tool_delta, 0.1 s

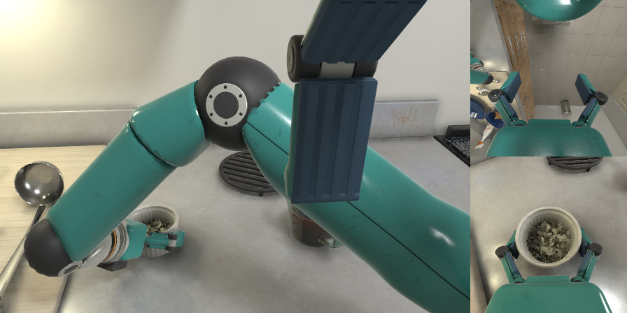R -130 460 595, 35 50 79, 92 0 -40, 87. L 38 84 76, 0 100 0, 11 0 -99, 96. Camera 477, 1 47 89, 100 -2 0

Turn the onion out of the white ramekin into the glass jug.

R505501497500500500490 L500500500
